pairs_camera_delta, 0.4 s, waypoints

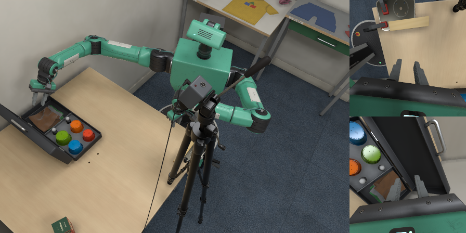R -701 -70 1382, -42 83 36, -66 0 -75, 34. L 6 36 1446, -10 57 82, -76 48 -43, 30. Base. Camera 1418, 11 -58 -81

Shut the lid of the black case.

R: position x=-13 y=+28 z=-66 rotation rx=+5.7 ry=-8.2 rz=-4.4 grip=-4 | L: position x=+0 y=-1 z=-1 | base forward=+0 left=+0 turn_left=+0.0
